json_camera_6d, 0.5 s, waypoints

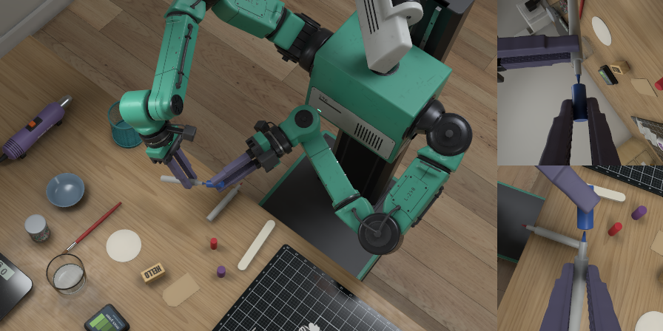R -132 31 1601, 37 65 66, -42 76 -51, 13. L -64 39 1566, -82 57 -3, 40 62 68, 14. Camera 1571, 5 -46 -89
{"right": {"position": [-0.132, 0.031, 1.601], "rotation": [0.829, 0.085, -0.553, -0.415, 0.756, -0.507], "gripper": 0.013}, "left": {"position": [-0.064, 0.039, 1.566], "rotation": [-0.410, -0.538, 0.736, 0.405, 0.616, 0.676], "gripper": 0.014}}

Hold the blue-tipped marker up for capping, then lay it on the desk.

{"right": {"position": [-0.132, 0.031, 1.602], "rotation": [0.829, 0.085, -0.553, -0.415, 0.755, -0.507], "gripper": 0.000}, "left": {"position": [-0.072, 0.038, 1.571], "rotation": [-0.410, -0.538, 0.736, 0.405, 0.616, 0.676], "gripper": 0.000}}
